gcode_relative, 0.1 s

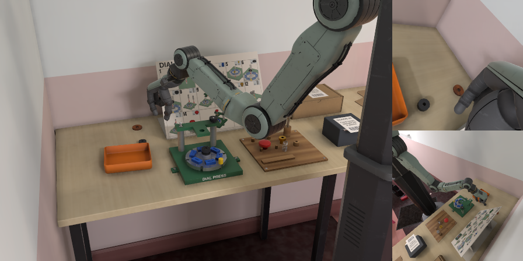R 734 153 912, -1 0 -100, 96 27 -1, 21, tips 19 28 149, 20 84 150, 8 52 89, -13 48 80. Base. Camera -532 768 1588, 76 -45 -47, -52 -85 -1

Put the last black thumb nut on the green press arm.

G91 G1 X11.7 Y12.7 Z-10.1 A-0.1 B-0.1 C3.0 S21.1
